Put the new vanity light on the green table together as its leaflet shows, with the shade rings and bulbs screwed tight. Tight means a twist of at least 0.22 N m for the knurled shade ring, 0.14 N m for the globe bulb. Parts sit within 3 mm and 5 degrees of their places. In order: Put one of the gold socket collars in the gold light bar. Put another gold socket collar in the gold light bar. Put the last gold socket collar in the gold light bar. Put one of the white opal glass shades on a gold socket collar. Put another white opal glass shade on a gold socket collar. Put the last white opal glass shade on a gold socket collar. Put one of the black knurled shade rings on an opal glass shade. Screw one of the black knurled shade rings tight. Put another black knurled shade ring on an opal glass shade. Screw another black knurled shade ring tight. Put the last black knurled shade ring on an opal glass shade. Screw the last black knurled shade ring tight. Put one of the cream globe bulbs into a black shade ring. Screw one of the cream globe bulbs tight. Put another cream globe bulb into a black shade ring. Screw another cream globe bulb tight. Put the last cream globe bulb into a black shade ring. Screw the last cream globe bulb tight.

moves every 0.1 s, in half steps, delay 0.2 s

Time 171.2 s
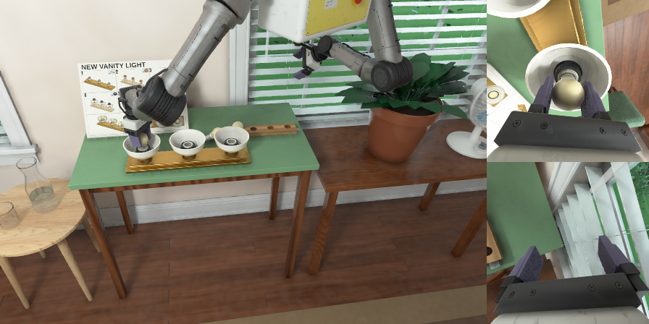C540 R561668618440567544504447585094e625631525 L411698516500600500445500416046e448618452

L502500499500616500500
L502500499500616500500
L500500500500616500500
L500500500500616500500
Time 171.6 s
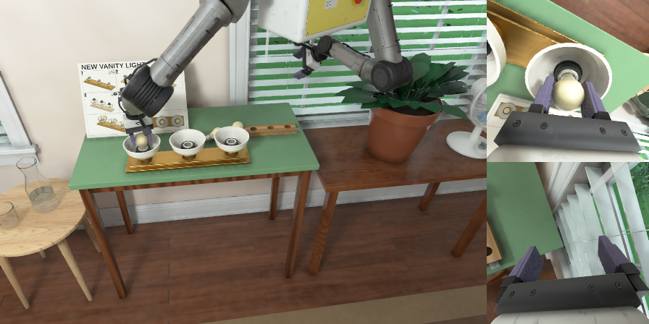C540 R561668618440567544504447585094e625631525 L411699516500600500401500484046e441611452

L500500500500616500500
L500500500500616500500
L500500500500616500500
L500500500500616500500
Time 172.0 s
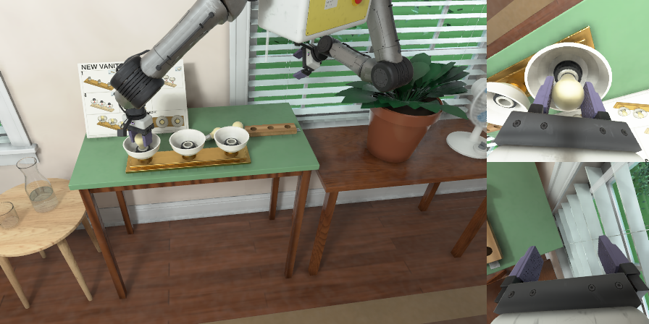C540 R561668618440567544504447585094e625631525 L411699516500600500422500563046e436606453

L500500500500616500500
L500500500500614500500
L500500500500614500500
L500500500500616500500
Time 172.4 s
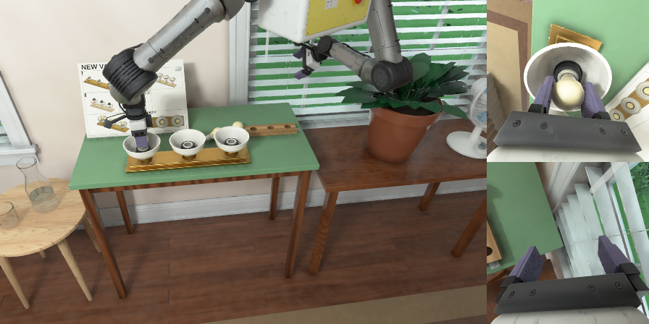C540 R561668618440567544504447585094e625631525 L411699516500600500494500600046e432602455

L500500500500616500500
L500500500500616500500
L500500500500610500500
L500500500500572500500
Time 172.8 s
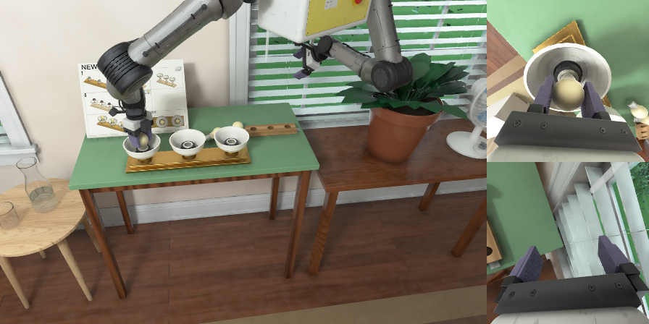C540 R561668618440567544504447585094e625631525 L411699516500600500569500572047e429599457

hold
hold
hold
hold
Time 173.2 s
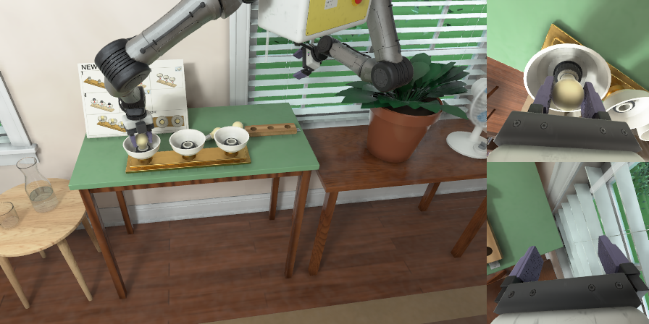C540 R561668618440567544504447585094e625631525 L411699516500600500587500549046e429598457

hold
hold
hold
L502500499500506500511
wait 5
R500502493 L498488501
R503506480 L500468500
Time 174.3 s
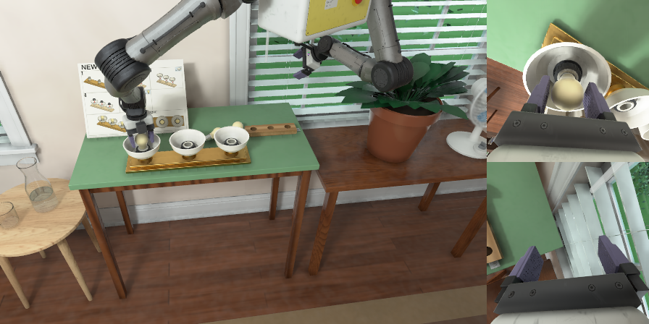C540 R561668618440567544504447585094e625631525 L411699516500600500588500548057e428598457

R508514460 L500440500501490502500
R512520440 L500416500504470502500
R515524428 L502420499506444505500
R517524427 L503444498507418507500
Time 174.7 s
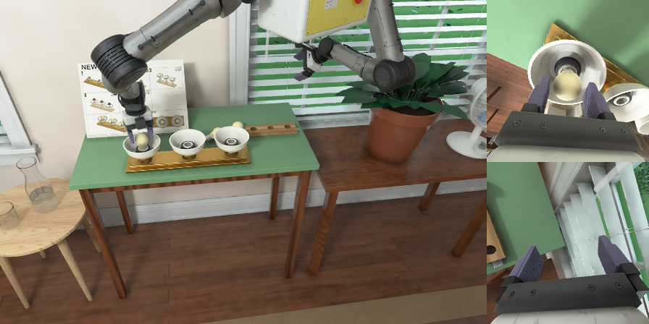C540 R562670612440567544504447585094e626626518 L411690516499600500586501552057e427591453

R515522438 L504470499512400506500
R512516455 L503480500515396507500
R505510472 L502482499517396507500
L503482500521396505500
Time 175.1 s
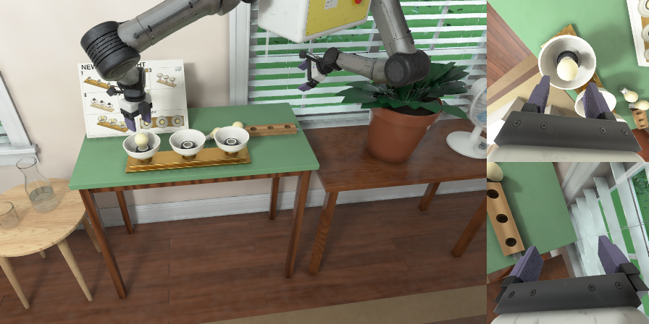C540 R565675599440567544504447585094e630618509 L412679516493600505541499591057e427584448

L504482499522394504500
L503482500524396503500
R500500500 L503482500527396500500
L502482499530398498500
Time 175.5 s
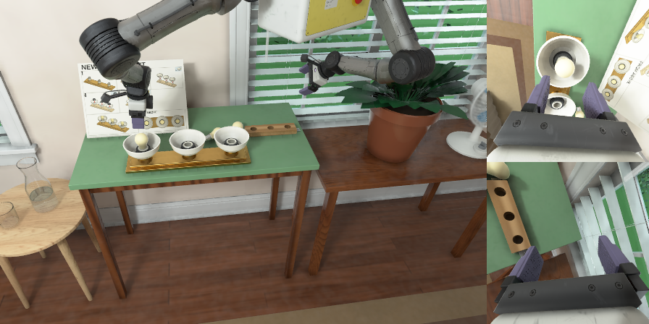C540 R565676596440567544504447585094e630617509 L412675515483598510468485594057e428582444

L502480499532398497500
L503482498534398496500
L504482499535400495500
L504482499537402494500
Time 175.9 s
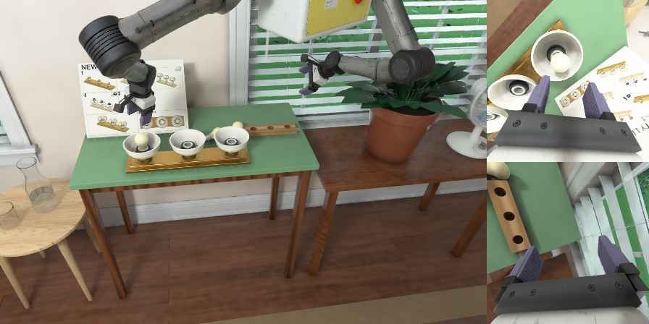C540 R565676596440567544504447585094e630617509 L413671515474595516415470543057e430580441

L502480499540402491500e516500481
L502480499545402491500
L504482499546402489500
L503482500546404489500
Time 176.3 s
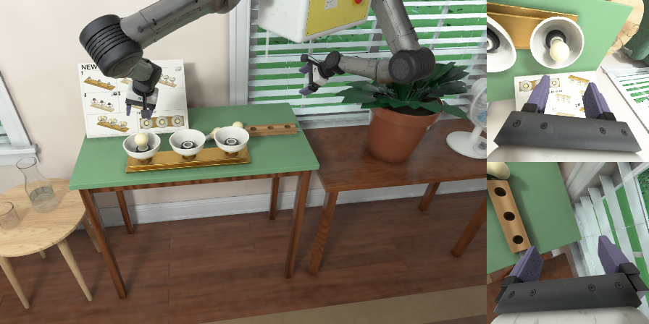C540 R565676596440567544504447585094e630616509 L413667515466592521409473469057e433579437

L503480500548406486500
L504480499551408486500
L503480498553410485500
L503482498555410484500
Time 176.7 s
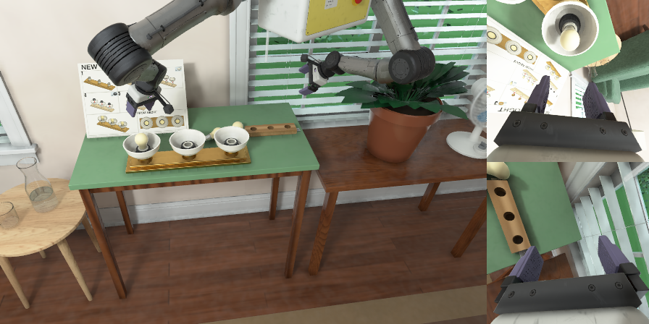C540 R565676596440567544504447585094e630616509 L414663515458587526450502413057e441585431

L502482499557412484500
L503482500559414483500
L504480499562416481500
L504480499564418480500e624592520
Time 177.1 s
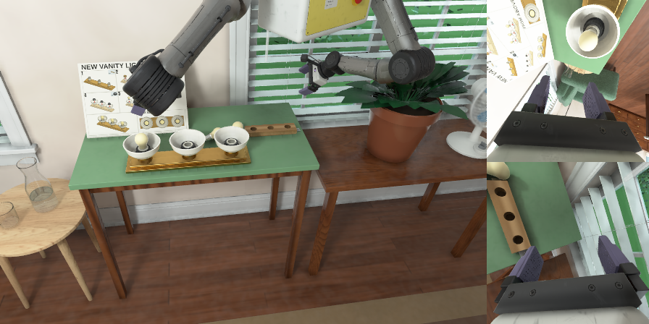C540 R565676596440567544504447585094e630616509 L415659515450581530514541410057e464604425

L504480499564420480500e619586537
L503480500566422478500e617584552
L503480500567424477500e612578566
L503482500567428477500e603570574
